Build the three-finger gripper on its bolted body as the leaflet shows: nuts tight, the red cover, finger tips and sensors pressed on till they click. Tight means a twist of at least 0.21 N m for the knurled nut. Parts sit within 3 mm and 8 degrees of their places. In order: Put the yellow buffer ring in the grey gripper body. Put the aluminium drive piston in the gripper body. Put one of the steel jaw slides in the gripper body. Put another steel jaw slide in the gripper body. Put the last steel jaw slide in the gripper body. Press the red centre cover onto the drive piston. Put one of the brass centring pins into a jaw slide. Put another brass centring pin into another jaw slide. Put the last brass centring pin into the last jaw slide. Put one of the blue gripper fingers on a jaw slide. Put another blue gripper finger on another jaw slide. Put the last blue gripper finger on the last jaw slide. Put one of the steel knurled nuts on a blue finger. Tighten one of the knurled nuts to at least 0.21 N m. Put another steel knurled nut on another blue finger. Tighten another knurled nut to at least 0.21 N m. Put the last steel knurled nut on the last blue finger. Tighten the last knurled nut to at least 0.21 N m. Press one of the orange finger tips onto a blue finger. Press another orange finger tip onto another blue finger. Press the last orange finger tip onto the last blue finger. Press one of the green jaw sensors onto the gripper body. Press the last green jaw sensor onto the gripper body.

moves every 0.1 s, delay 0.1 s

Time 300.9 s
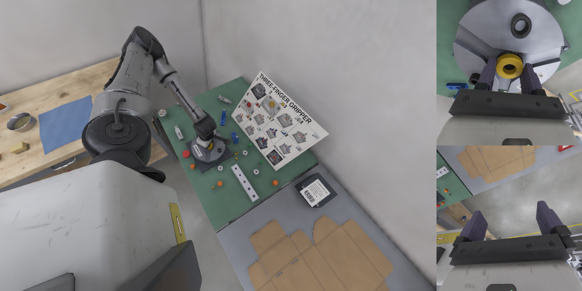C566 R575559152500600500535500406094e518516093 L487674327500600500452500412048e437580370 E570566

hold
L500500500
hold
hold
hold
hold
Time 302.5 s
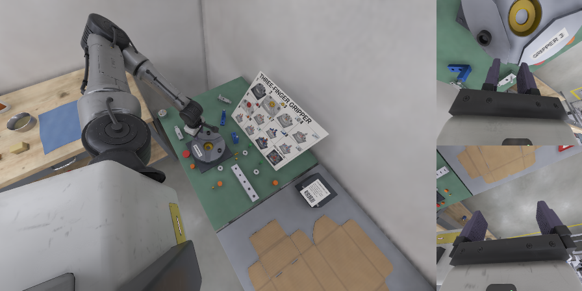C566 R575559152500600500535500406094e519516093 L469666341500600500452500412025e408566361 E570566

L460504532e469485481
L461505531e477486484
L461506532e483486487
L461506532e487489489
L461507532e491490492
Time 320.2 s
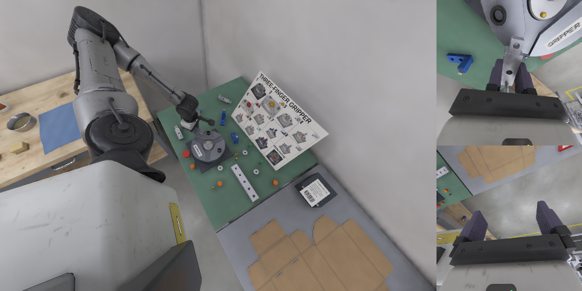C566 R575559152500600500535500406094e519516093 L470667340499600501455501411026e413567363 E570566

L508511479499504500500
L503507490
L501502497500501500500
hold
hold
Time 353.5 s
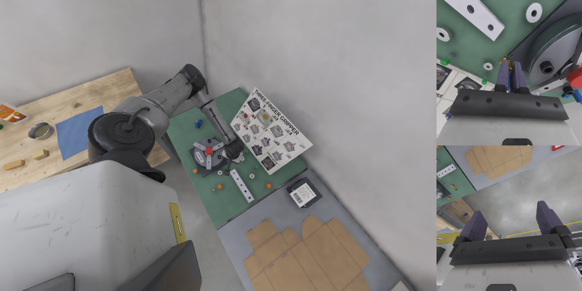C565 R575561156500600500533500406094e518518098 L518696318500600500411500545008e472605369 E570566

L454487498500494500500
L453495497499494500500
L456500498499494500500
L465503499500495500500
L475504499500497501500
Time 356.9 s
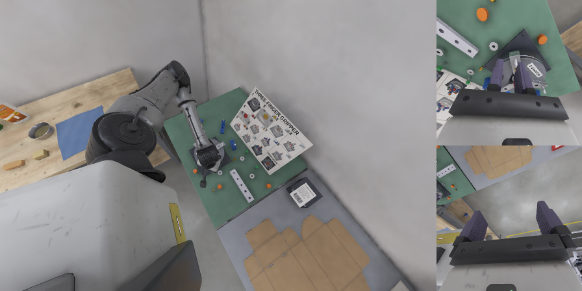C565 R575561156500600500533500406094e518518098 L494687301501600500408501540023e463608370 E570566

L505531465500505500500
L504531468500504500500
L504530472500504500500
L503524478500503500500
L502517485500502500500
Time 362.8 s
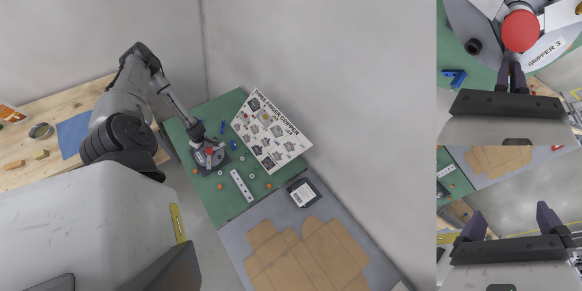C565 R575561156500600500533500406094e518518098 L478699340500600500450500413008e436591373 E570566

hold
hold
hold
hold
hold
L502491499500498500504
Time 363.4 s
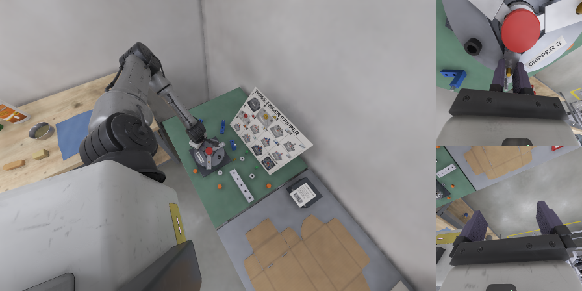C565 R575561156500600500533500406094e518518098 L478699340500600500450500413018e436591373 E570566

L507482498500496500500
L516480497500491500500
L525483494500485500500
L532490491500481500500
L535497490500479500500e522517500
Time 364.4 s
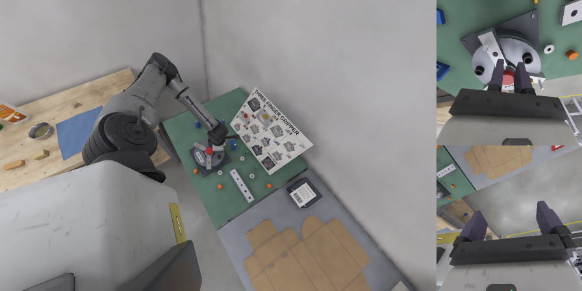C565 R575561156500600500533500406094e518518098 L506693333500600500507500400022e449600373 E570566

L534513491500480500500
L533515491500480500500
L533518492500481499500
L530521492500483499500
L524523493501485500500
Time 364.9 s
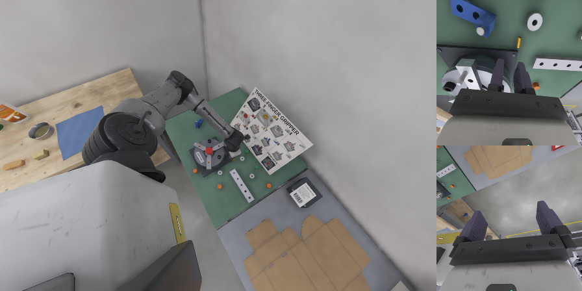C565 R575561156500600500533500406094e518518098 L524701328500600500543500410022e463613367 E570566

L514523496501491500500
L505522499
L500516501
L500509500
hold
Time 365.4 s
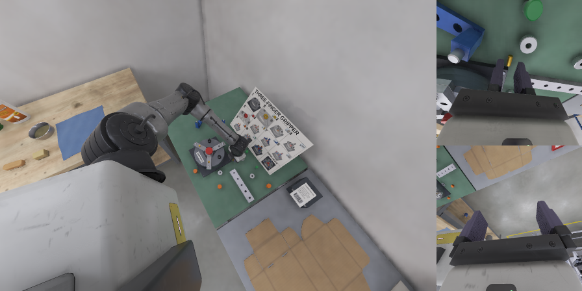C565 R575561156500600500533500406094e518518098 L530712326500600501553501415022e470623360 E570566

L500501500
hold
hold
L500502499
L500506499
L500511500499501500500
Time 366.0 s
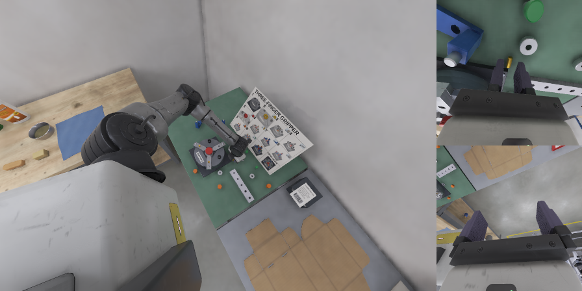C565 R575561156500600500533500406094e518518098 L530714326500600500553500415022e470623360 E570566

L500515500
L500513500
L500508499
hold
hold
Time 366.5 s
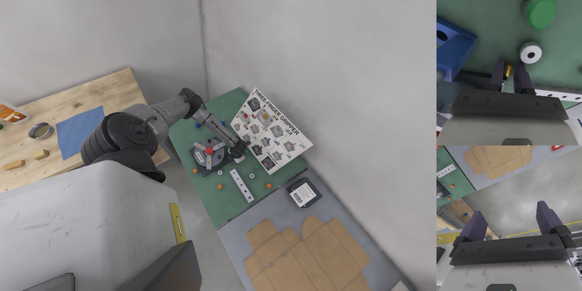C565 R575561156500600500533500406094e518518098 L530719326500600500552500415022e471626358 E570566

hold
L500500501500500500478
hold
hold
hold
hold
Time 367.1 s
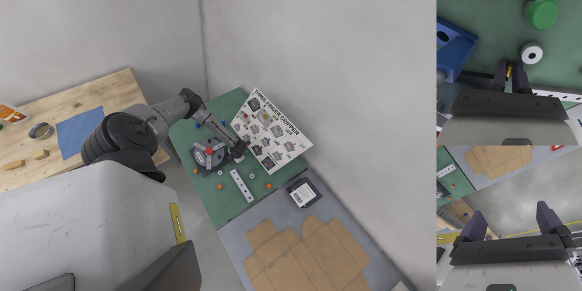C565 R575561156500600500533500406094e518518098 L530719326500600500552500415009e471626358 E570566

hold
hold
hold
L499491497e501494504
L498483491
L494484481500502500500
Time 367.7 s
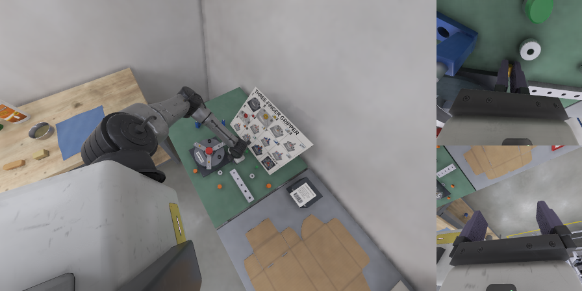C565 R575561156500600500533500406094e518518098 L529716325500600500552500415008e471625358 E570566

L489489468500503500500
L487493460500503500500
L488495458500503500500
L487497457500503500500
L486498457500503500500
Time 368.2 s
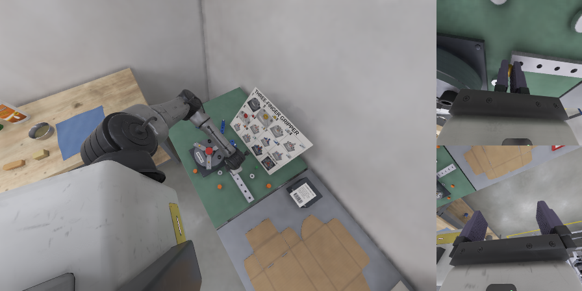C565 R575561156500600500533500406094e518518098 L523711307500600500547500412008e470627357 E570566

L487499457500504500500e508515486
L487501457500504501500
L487501458500503501500
L486502457499503500500
L487503457499503500500
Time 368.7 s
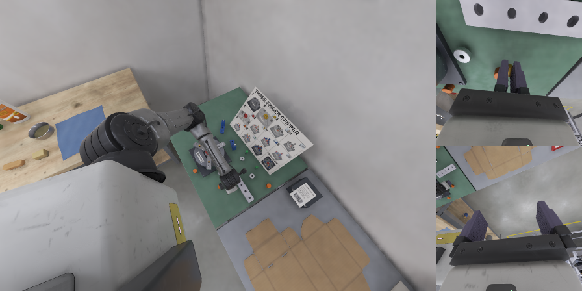C565 R575561156500600500533500406094e518518098 L515711280500600500541500409008e473638346 E570566

L487504458500503500500
L487505459500503500500e507517475
L488505463500503500500
L491506471500503500500
L493507478500502500500
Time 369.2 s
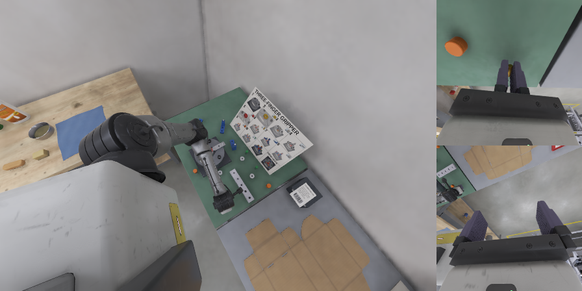C565 R575561156500600500533500406094e518518098 L509714261500600500536500407008e476646334 E570566

L497507489
L499506497
L500504501
hold
L500500500
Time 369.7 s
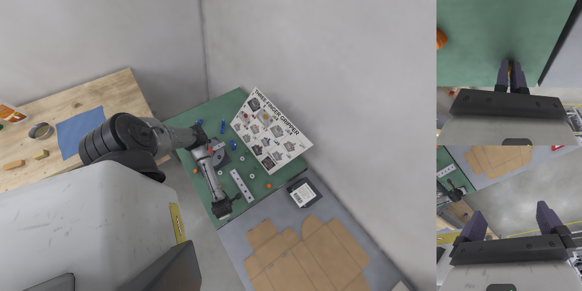C565 R575561156500600500533500406094e518518098 L507717257500600500535500406008e476649329 E570566

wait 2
L500501500
L500503500
L500504500
L500504500
L500503500
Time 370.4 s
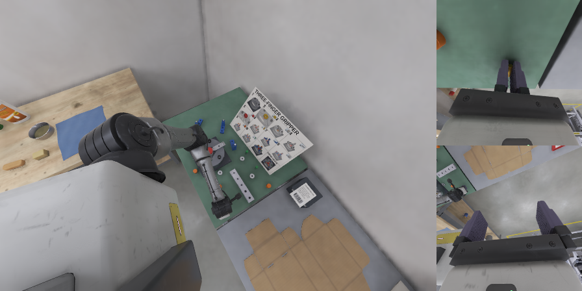C565 R575561156500600500533500406094e518518098 L507718257500600500535500406008e476650329 E570566

L500502500
hold
L501501500
hold
L500500500
L500500500500500500510
hold
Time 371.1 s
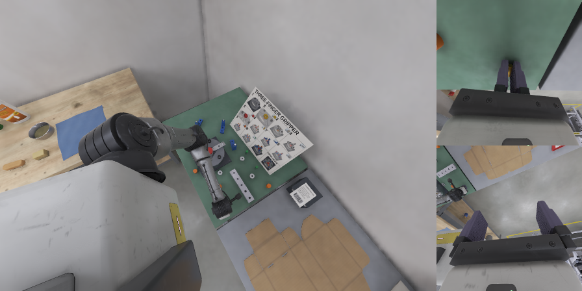C565 R575561156500600500533500406094e518518098 L508719257500600500535500406008e476650329 E570566

hold
hold
hold
hold
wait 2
L501495500499500501503
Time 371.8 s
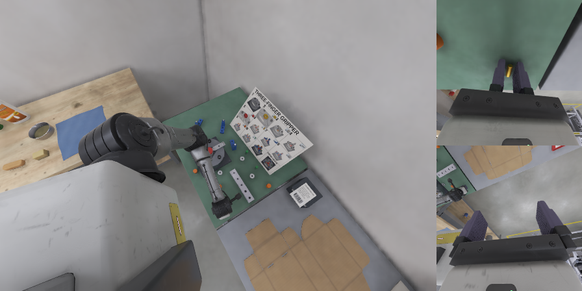C565 R575561156500600500533500406094e518518098 L507719257500600500535500406018e476650329 E570566

L501490500499500504500
L503490501497500508500
L504493500496500511500
L503500501497500509500e510497501
L502507501498500505500
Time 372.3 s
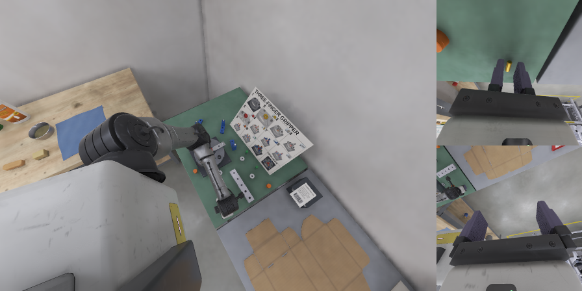C565 R575561156500600500533500406094e518518098 L509715257487599495535500406021e478648330 E570566

L500508501499500503500
L499506500
hold
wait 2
L500500500500500500478
hold
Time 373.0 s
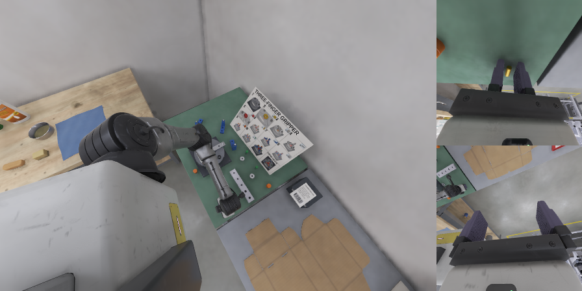C565 R575561156500600500533500406094e518518098 L509718257484598494535500406021e480648329 E570566

hold
hold
hold
hold
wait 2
L498493504501500497500
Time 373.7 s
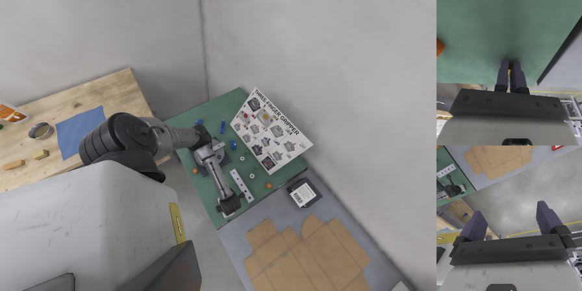C565 R575561156500600500533500406094e518518098 L509718257484598494535500406008e480648329 E570566

L496486509502500494500
L492484516504500490500
L490484521505500486500
L488485525506500484500
L488486527507500483500
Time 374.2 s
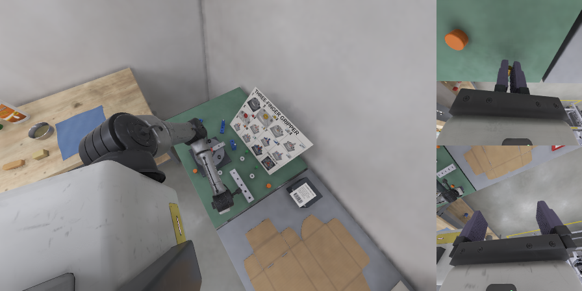C565 R575561156500600500533500406094e517518098 L505711265502600500535500406008e471644339 E570566

L488487527507500482500e476487521
L488487526507500482500e476486520
L488488527507500482500e473486518
L487488527507500482500e472486517
L487488527507500482500
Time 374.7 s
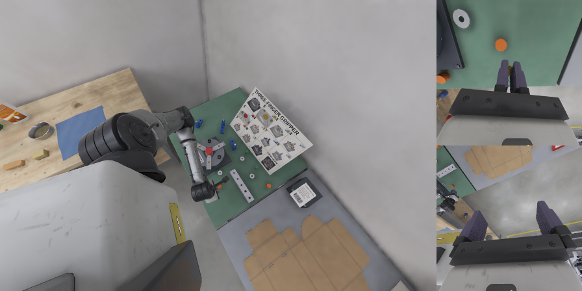C565 R575561156500600500533500406094e518518098 L499704279532594512535500406008e460638348 E570566

L488489527507500482500
L487489527507500481500
L487489527507500481500
L487490528507500482500e480484510
L487490528507500482500e483484509
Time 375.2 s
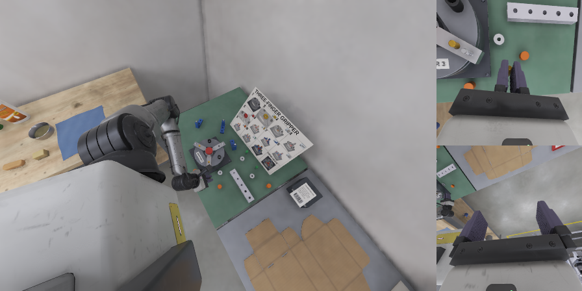C565 R575561156500600500533500406094e518518098 L492698294562575523535500406008e444630355 E570566

L487490527507500481500e483486507
L485491527507500481500e485488505
L485492527508500481500
L486493527508500482500
L486495526507500483500
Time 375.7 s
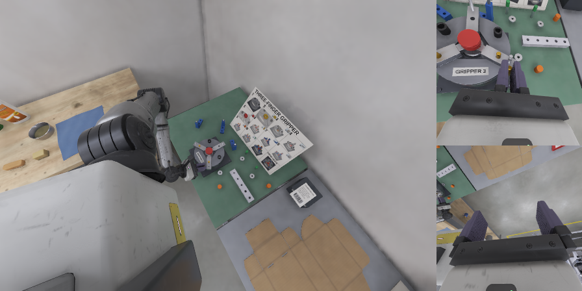C565 R575561156500600500533500406094e518518098 L484692310585542531535500406008e434622359 E570566

L487497524506500483500
L490502519505500487500
L493507512503499491500
L497508506502499495500
L499507502
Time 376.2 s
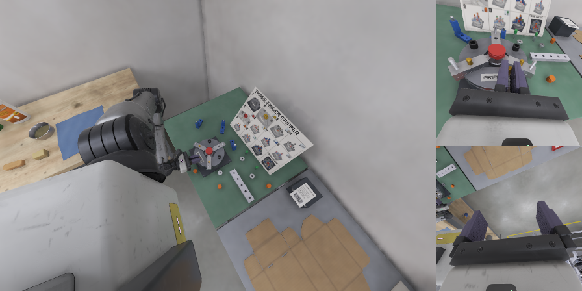C565 R575561156500600500533500406094e518518098 L478693320592518534535500406008e432622358 E570566

hold
L500502500
hold
hold
L500501500
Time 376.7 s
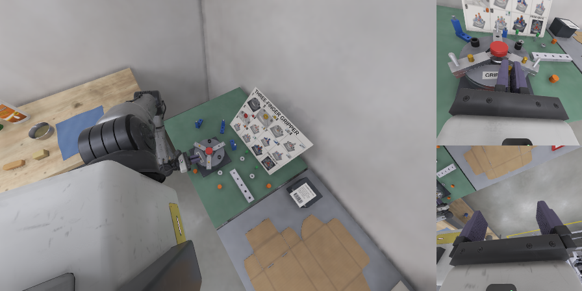C565 R575561156500600500533500406094e518518098 L478695321592517534535500406008e432624357 E570566

L500503500
L500504500
L500503500
L500503500
hold
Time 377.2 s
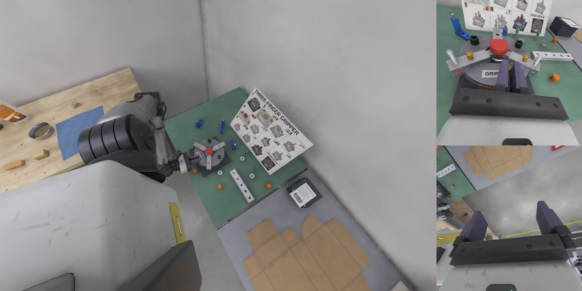C565 R575561156500600500533500406094e518518098 L478696321592517534535500406008e433625356 E570566

L500501500
hold
hold
L500500500500500500510
hold
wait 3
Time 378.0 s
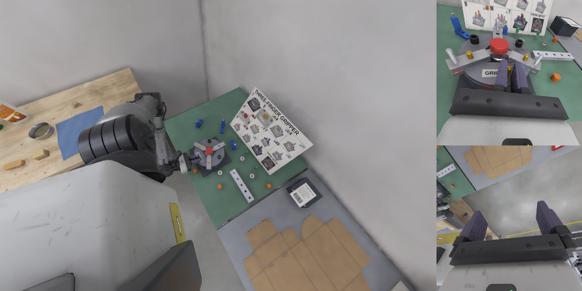C565 R575561156500600500533500406094e518518098 L478697321592517534535500406015e433625356 E570566

hold
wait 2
R500498500 L500498500
R500491500e500492500 L500491500e503491501
R500482500e500483500 L500483500e503483501
R500477500e500479500 L500478500e501478501
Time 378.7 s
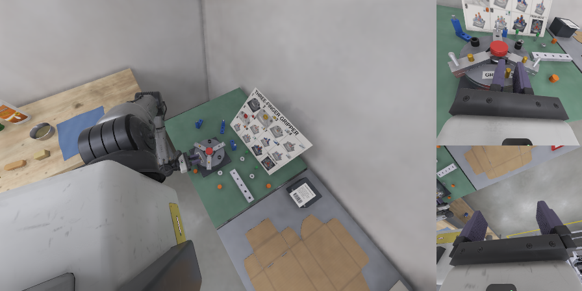C565 R575558156500600500533500406094e518515099 L478694321592517534535500406018e433622357 E570566

R500478500e500479500 L500478500e499478501
R500481500e500480500 L500481500e500480500
R500488500e501485499 L500488500e501486498
hold
hold
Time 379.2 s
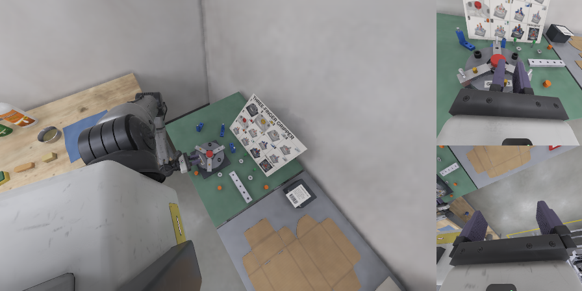C565 R573556155500600500536500407094e517514096 L472692317592517537537500407018e427621352 E570566

hold
hold
hold
R500500500 L501498500498500504505
L501496500496500510500
L501497501495500515500
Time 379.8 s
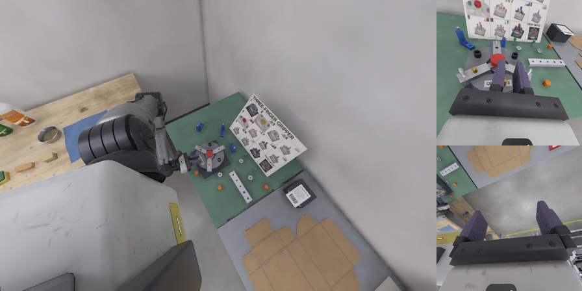C565 R573557155500600500536500407094e517514096 L473692317591522536537500407018e427618354 E570566

L501499501493500518500
L502501501492500520500
L502502501492501522500
L501502500492501522500
L500502500491500522500
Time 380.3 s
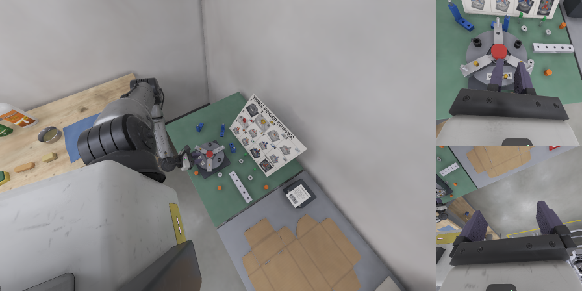C565 R573557155500600500536500407094e517514096 L473692318578554531537500407023e426609359 E570566

L500502500491500522500
L500502500492500522500e508483510
L500503500492500522500
L499503500492500522500
L498503500491500522500
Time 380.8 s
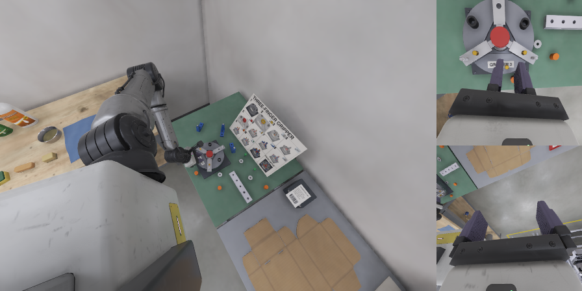C565 R573556155500600500536500407094e517514096 L473693318548585519537500407023e429599365 E570566

L499503500491500522500
L499503499492500522500
L499504499493500520500
L499505499494500516500
L499506500495500512500
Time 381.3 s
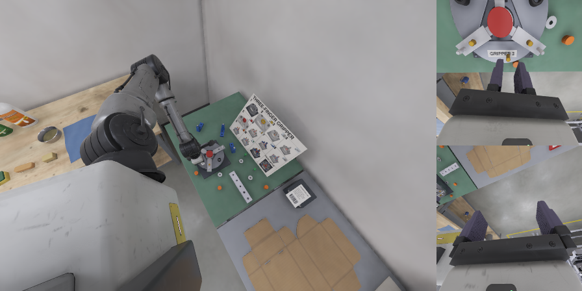C565 R573556155500600500536500407094e517514096 L473695317508600503536500407023e436596368 E570566

L499507500
L499507500500499502500e507503500
hold
L501501500500500500500
hold
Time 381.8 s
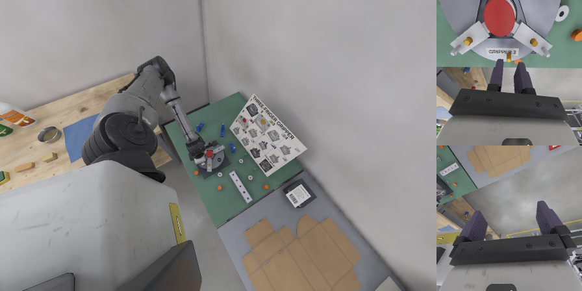C565 R573556155500600500536500407094e517514096 L473698317500600500537500407023e439597368 E570566

L500500500
L500501500
L499506501
L500512501
L500515500
L500515500
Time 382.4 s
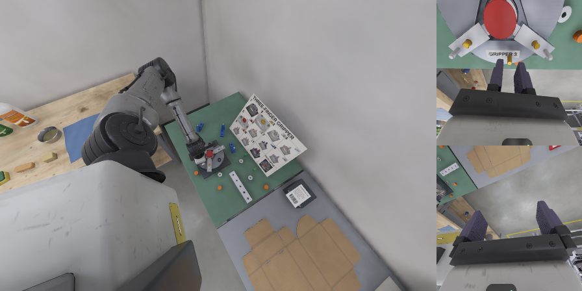C565 R573557155500600500536500407094e517514096 L473702317500600500537500407023e440600367 E570566

L500512500
L500508499
hold
hold
hold
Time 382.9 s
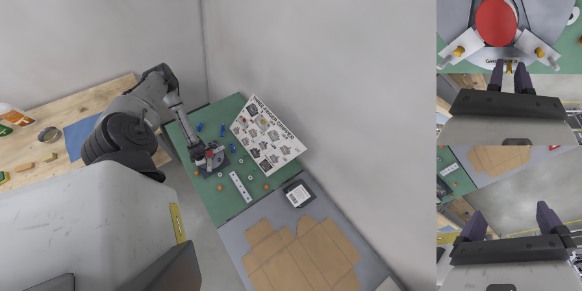C565 R573557155500600500536500407094e517514096 L472707317500600500537500407023e441602366 E570566

L500500500500500500477
hold
hold
hold
hold
hold
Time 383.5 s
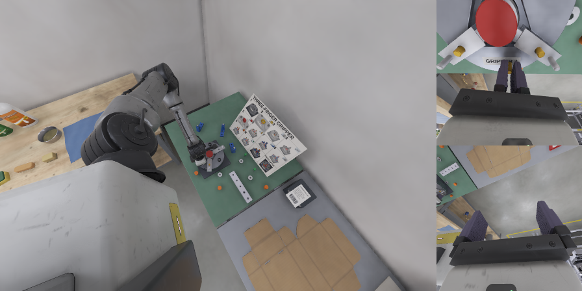C565 R573557155500600500536500407094e517514096 L472707317500600500537500407009e441602366 E570566

hold
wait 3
L501489501
L504477503500499500500
L514473512500497500500
L526475519500495500500
